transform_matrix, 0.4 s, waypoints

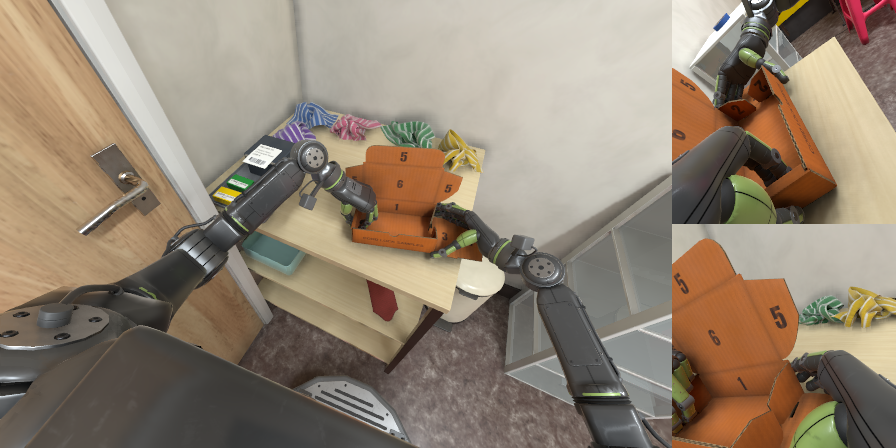R 534 -66 834, -4 87 -49, 97 15 20, 96, tips 16 -20 119, 21 114 120, 4 111 122, -12 107 121, -26 104 102. L 499 112 819, 6 -7 -100, -15 99 -8, 7, tips 15 -30 125, 23 -51 124, 6 -53 123, -10 -43 53, -22 -42 51. Base. Camera 88 25 1335, 59 22 -78, 35 -94 0
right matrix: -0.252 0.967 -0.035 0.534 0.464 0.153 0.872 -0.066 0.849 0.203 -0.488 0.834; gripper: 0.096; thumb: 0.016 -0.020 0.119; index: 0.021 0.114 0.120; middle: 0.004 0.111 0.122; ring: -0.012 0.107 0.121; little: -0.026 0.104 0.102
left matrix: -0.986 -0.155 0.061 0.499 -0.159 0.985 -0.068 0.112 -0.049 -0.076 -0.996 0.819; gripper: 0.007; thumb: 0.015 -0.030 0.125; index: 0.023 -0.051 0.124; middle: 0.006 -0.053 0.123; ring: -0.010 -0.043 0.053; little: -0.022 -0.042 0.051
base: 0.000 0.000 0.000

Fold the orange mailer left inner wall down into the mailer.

right matrix: -0.242 0.970 -0.037 0.536 0.465 0.150 0.873 -0.066 0.851 0.194 -0.487 0.832; thumb: 0.015 -0.020 0.118; index: 0.021 0.110 0.121; little: -0.028 0.102 0.103
left matrix: -0.986 -0.167 0.019 0.498 -0.168 0.982 -0.085 0.115 -0.004 -0.086 -0.996 0.815; gripper: 0.000; thumb: 0.016 -0.043 0.121; index: 0.023 -0.052 0.124; middle: 0.006 -0.056 0.123; ring: -0.010 -0.043 0.056; little: -0.022 -0.041 0.051
